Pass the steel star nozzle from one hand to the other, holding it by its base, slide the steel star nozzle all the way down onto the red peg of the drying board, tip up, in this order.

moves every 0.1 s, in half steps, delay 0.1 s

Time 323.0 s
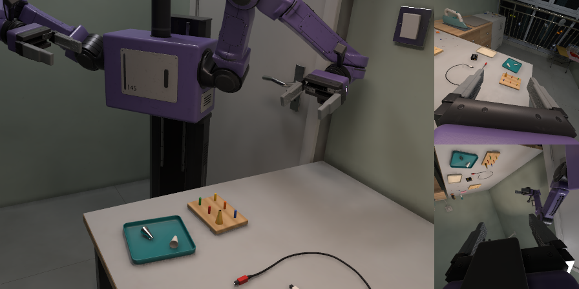C523 R414549492593521469534488593094e336533589 L554568472433536436430497572094e520505513

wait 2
R502502496497500502500
R507506489491502505500
R511512479484502508500
R516518469475502513500
R523524461466504518500
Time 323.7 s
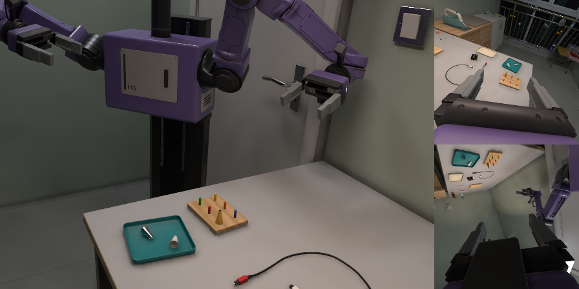C523 R414550491592522468535492593094e336533588 L554568472433536436430497572094e520505512

R528530453459504525500e514484461
R532538445452504529500e515482456
R538546440446502535500e520480448
R545552435440502541500e520486441
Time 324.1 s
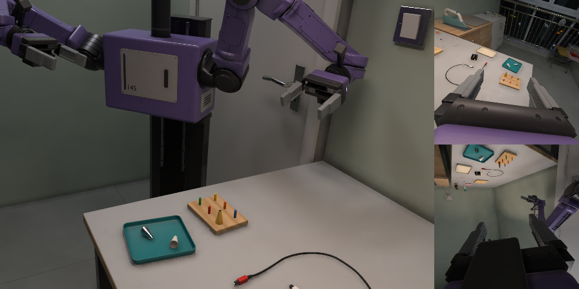C523 R418554484589525462536514592094e338531582 L554568472433536436430497572094e520505512

R550558432435500546500e524490434
R556564434430498551500e525494429
R560570436429496557500e529498424
R564574440427494561500e531502420
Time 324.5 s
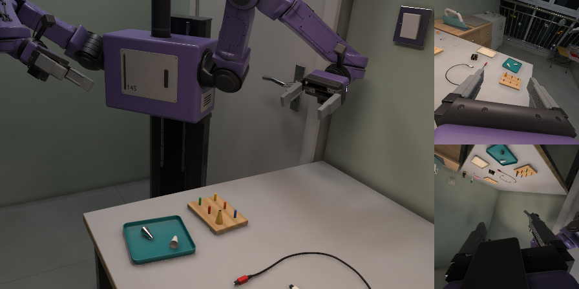C523 R426563474583530453528551581094e341529573 L554568472433536436430497572094e519505513

R567576445427490565500e535506418
R572578452426488568500e537512417
R574578460427486569500
R575576466430484570500
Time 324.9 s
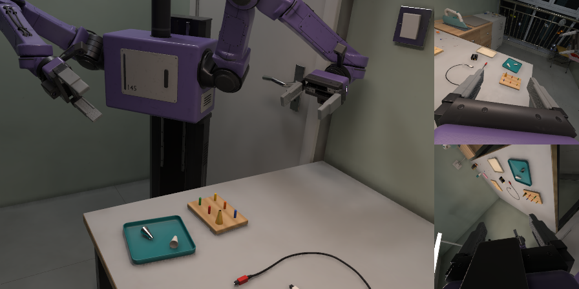C523 R437576465573536443498586552094e348530557 L554568472433536436430497572094e519505513

R576572475435482570500e541526421
R574568483438482568500e542530426
R572564492443482565500e540536431
R569560498447482563500e542536437
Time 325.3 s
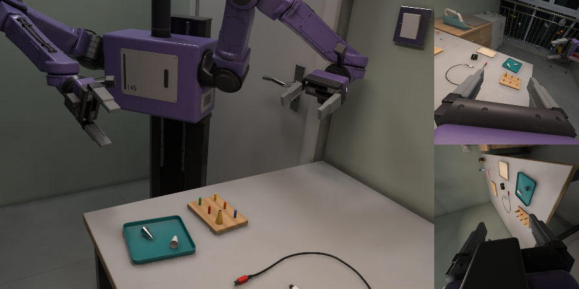C523 R448585461566539436467592522094e353533548 L554568472433536436430497572094e519505512

R565552503453484558500e540536443
R560544506459484553500e537534450
R553538510465486547500e532532457
R544532511470488539500e530528465
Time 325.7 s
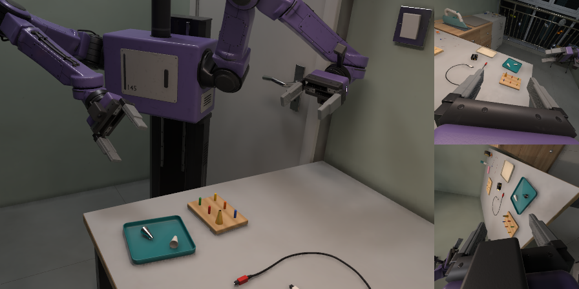C523 R458594461560541431439579494094e359538539 L554568472433536436430497572094e519505512

R537526511477490532500e523526472
R528520509482492525500e520518479
R520512506488494519500e514514485
Re511506491
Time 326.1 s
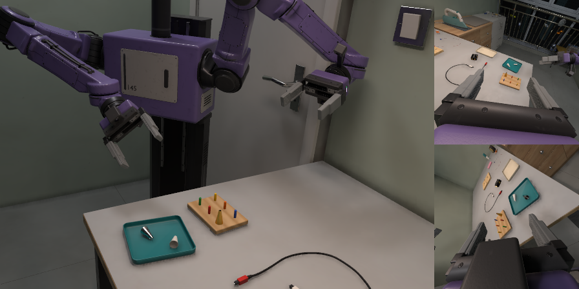C523 R464598462556543429426564480094e363542534 L554568472433536436430497572094e519505513

hold
R501502502
hold
hold
hold
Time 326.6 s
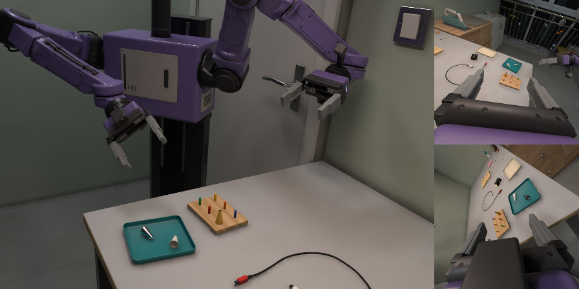C523 R465599463555543428423559477094e364543533 L554568472433536436430497572094e520505512

L495502496502504499500
L484508484507510496500
L465520470514522489500e482506490
L446534453522534482500e472510484
L425550438528548474500e463514478
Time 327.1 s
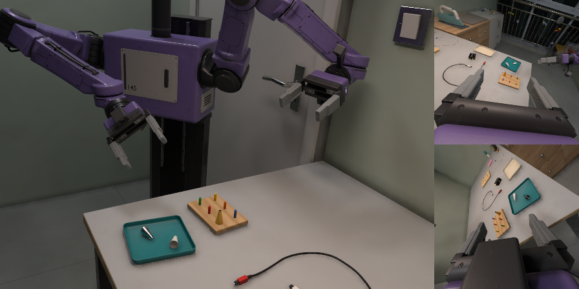C523 R465599463555543428423559477094e364543533 L552569470430539440433496574094e518505511

L406566429534560463500e453520472
L387582421535570453500e443526467
L369596418531580444500e433530466
L357608418525588436500e425536466
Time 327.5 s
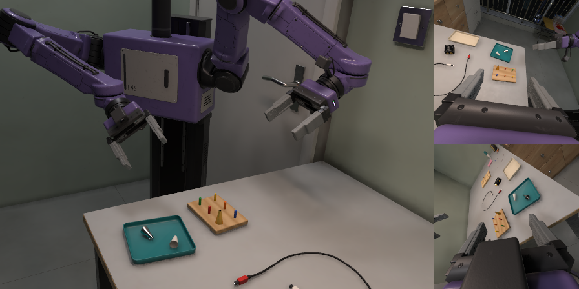C523 R465599463555543428423559477094e364543533 L539578460425559469456492589094e512508508

L345614418514594431500e422540468
L337616419503600431500e421544473
L329614421489602435500e421546478
L321606424479600442500e424546483
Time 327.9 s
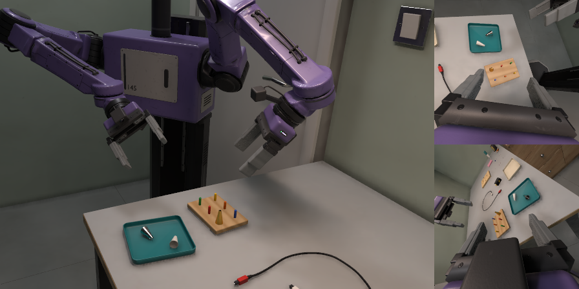C523 R465599463555543428423559477094e364543533 L517595447445583510500488599094e501514502

L318594430472596454500e428544490
L321578440468588466500e437540492
L333562451468576477500e445536498
L354548464470562485500e456528501
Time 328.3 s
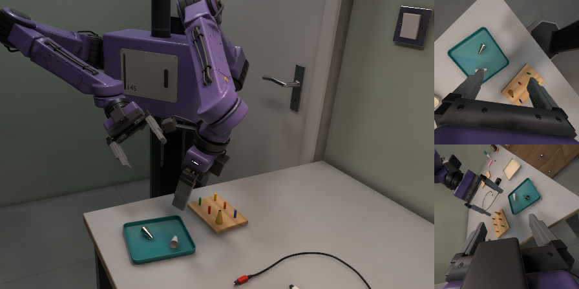C523 R465599463555543428423559477094e364543533 L490610435479596520547492588094e491521499

L388532477477544493500e469520502
L428518485485528498500e480510502
L461508493e489504502
L485504498496506500500e496502500
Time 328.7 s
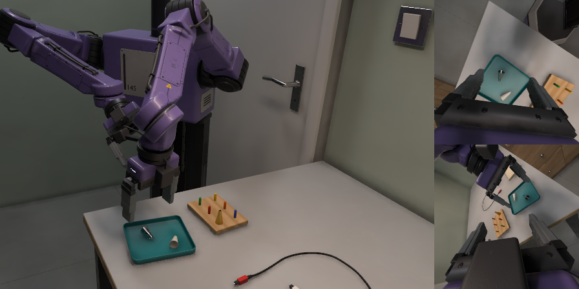C523 R465599463555543428423560477094e364543533 L471617431490599512570498572094e485525499

hold
hold
hold
L500506500500500500460
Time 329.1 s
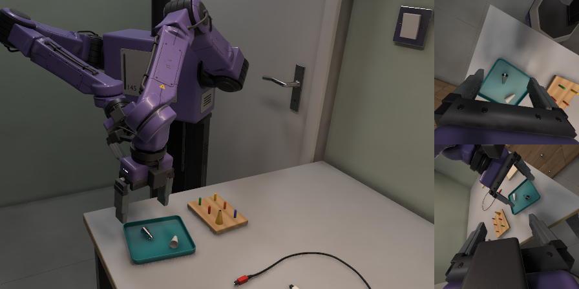C523 R465599463555543428423559477094e364543533 L469617430490599510572500570094e484525499

L500512500500500500460
L499520498500500500460
L499524498500500500469
L499526498
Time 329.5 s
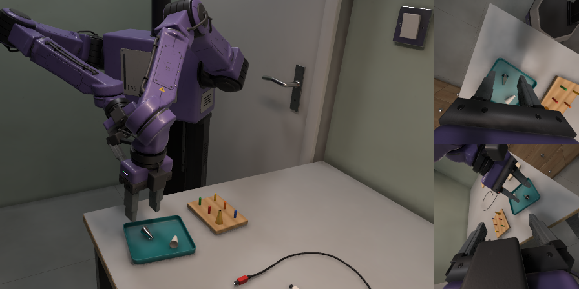C523 R465599463555543428423559477094e364543533 L469619430490599510572500570033e484526498

L499530498
L500530500
L498530501
L498528501
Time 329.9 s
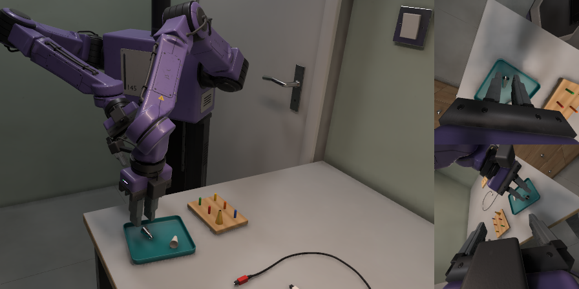C523 R465599463555543428423559477094e364543533 L469624430490599510572500570024e484529497

L497526502
L497522502
L497518502
L499514503
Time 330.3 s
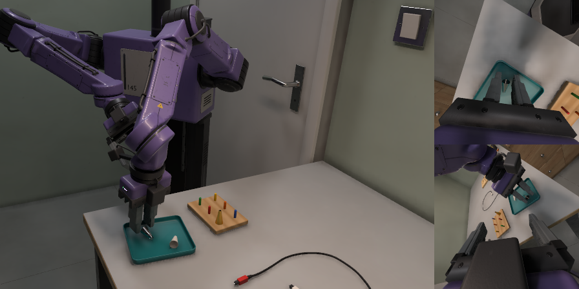C523 R465599463555543428423559477094e364543533 L468627430490599510572500570024e483530496

L499512503
hold
L498506501
hold
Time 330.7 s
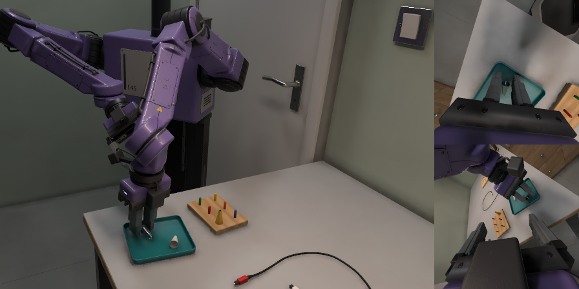C523 R465599463555543428423559477094e364543533 L468629430490599510572500570024e483531495

hold
hold
L500500500498500501489
hold
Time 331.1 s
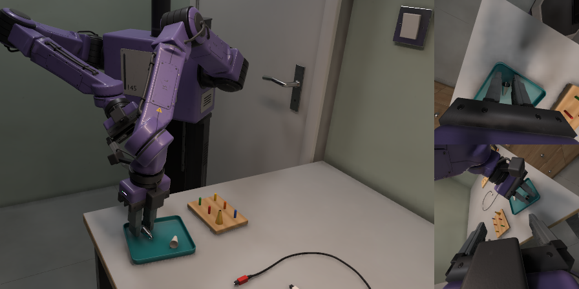C523 R465599463555543428423559477094e364543533 L468630430490599510572500570017e483531495

hold
L500500500500500500500
L500500500500500500495
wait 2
R500500500500500500460 L501480502
R500500500500500500460 L501462502503496501500
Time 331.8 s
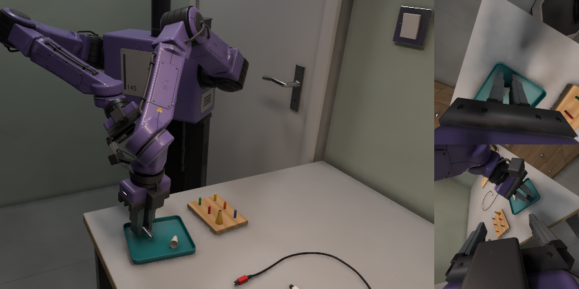C523 R465599463555543428423559477094e364543533 L468630430490599510572500570017e483531495

R500500500500500500460 L502438503508486505500
R501500502500500500476 L503428505512472509500
L504436507521456515500
L505454509529442520500
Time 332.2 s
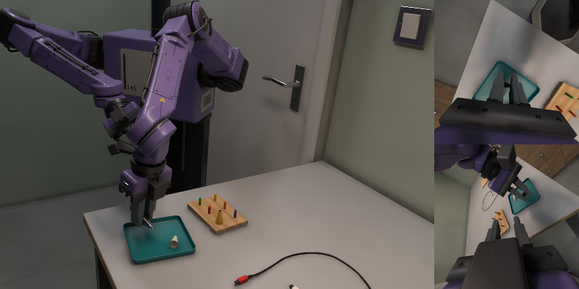C523 R465599463555543428423560477030e364543533 L468622431488599511567500574017e485527497

L506470510535432523500
L505478509536428525500e551496481
L505482509536426525500
L505482509538426524500
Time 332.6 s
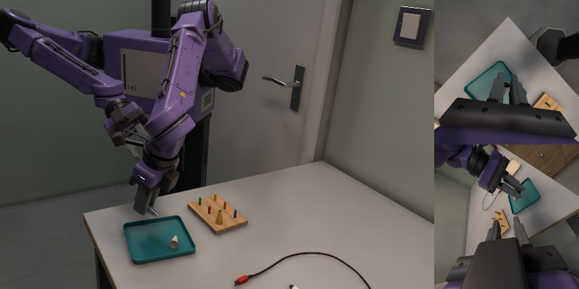C523 R465599463555543428423560477030e364543533 L469616432469593521536491593017e494525494

L505482509537426522500
L507482508537426522500
R505502492 L509482506537426522500
R510506485 L508482505538426521500
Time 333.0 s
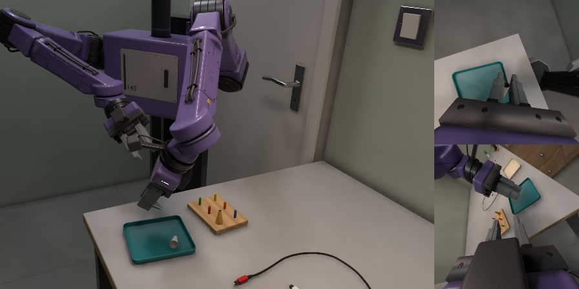C523 R465599463555543428423560477030e364543533 L470614433452585522504477597017e500524493

R515510475 L509482504537426519500e542480507
R518512468 L511482503539426518500e537478511
R521514462 L511482503539426518500e533476515
R525516457 L513482502539426518500
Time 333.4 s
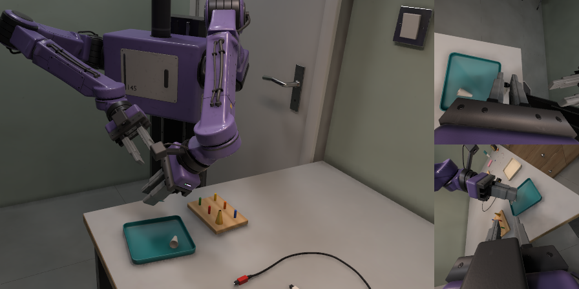C523 R467601459555543428423559477030e367544531 L471611434435575515471457586017e508521494

R527516456 L513482502538424517500
R527516456 L514482501539426514500
R525514459 L514484501539428514500
R522514463 L514484501536434513500e517472527
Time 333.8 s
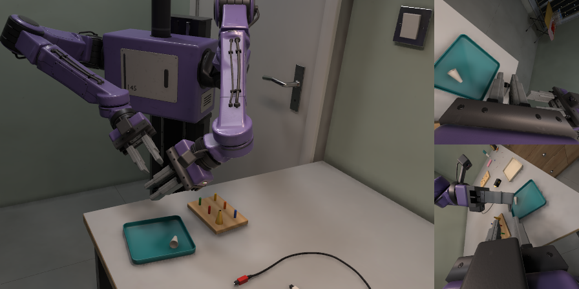C523 R472603452555543428423559477030e374547527 L473608434425566499444437553017e514516498

R520512467 L514486501532442514500
R516510472 L513488502528450511500
R514508477 L510490501522460510500
R510506482 L507492500516468507500
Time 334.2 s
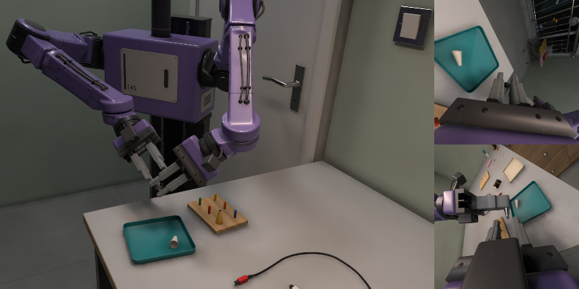C523 R475605447555543428423560477030e377549525 L475606434422562487437427526017e515513501

R507504489 L504496500510480505500
R503502493 L503498501
hold
hold
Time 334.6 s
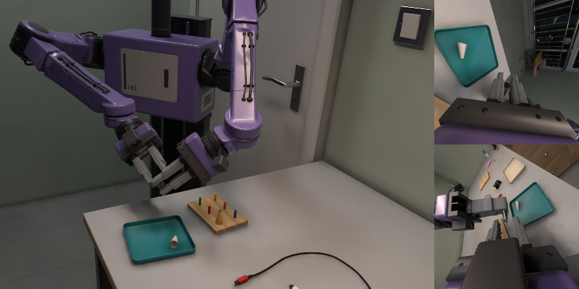C523 R476606445555543428423559477030e379550524 L476605434423560481437423512017e517511503

hold
R506502487
R512502474
R515504467497498499500
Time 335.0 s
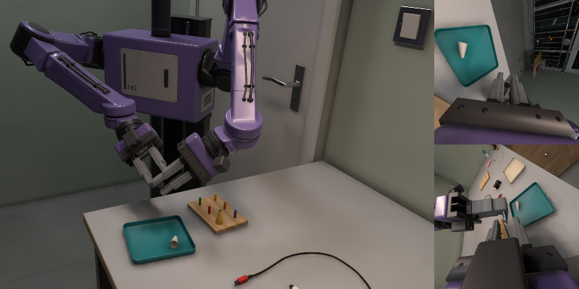C523 R476606444555543428423560477030e380550524 L476605434422560481437423511017e517511503

R515504467
R510502478
R506500487
R501500495
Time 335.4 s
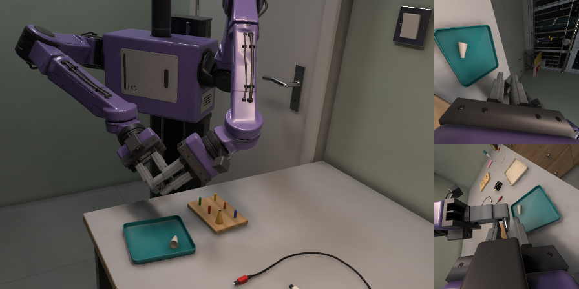C523 R479607439556542428423559476030e384552522 L476605434422560481437423511017e517511503

hold
hold
R500500500500500500483
hold
hold
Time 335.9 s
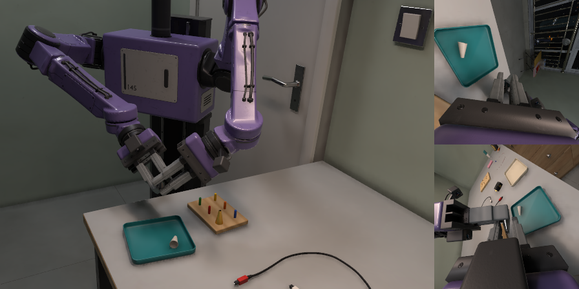C523 R479607439556542428423559476016e384552522 L476605434422560481437423511017e517511503

hold
R500500500500500500496
hold
hold
L500498500500500500513
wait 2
L500500500
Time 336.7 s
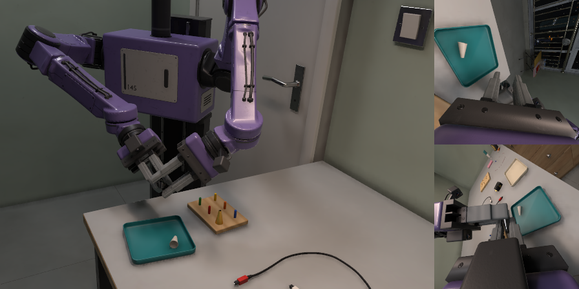C523 R479607439556542428423559476016e384552522 L476605434422560481437423511030e517511503

R498498508502502499500 L506494499
R493496523503502498500 L520484495
R492496533511506491500 L538466489
R496496535521510480500 L556452485e518488517
R506496529533518466500 L570440481e521486520
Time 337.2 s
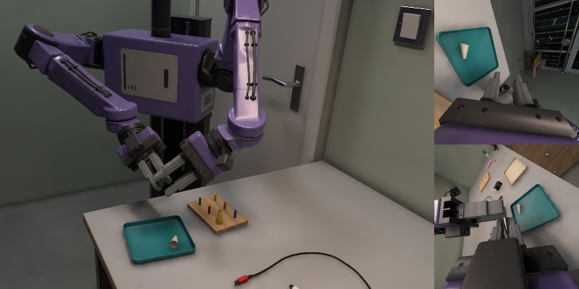C523 R478607441555543428424561478016e382551523 L479603433422560481437423511030e518511503

R513498522544524457500 L578434479
R519500516552528450500 L577434477500500500530
R523500514555530448500e497530495 L571438478
R523500514557532447500 L561448482
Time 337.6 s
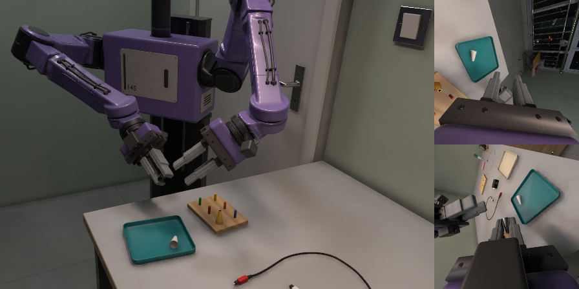C523 R479606445556546431436577499016e380553523 L490593430423560480437423511035e522509506

R522500513558534449500 L550456486
R522500513558536449500 L536468490
R524500513559536450500
R524500513559536450500
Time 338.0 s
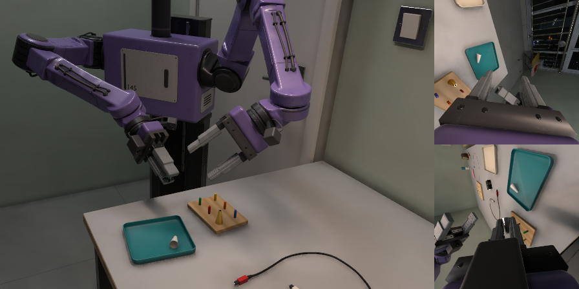C523 R483606447558551436462586534016e380557522 L498586428423560480437423511060e526508508

R522500513558538453500
R522500513558540453500
R522500513559540455500
R523500514560542457500
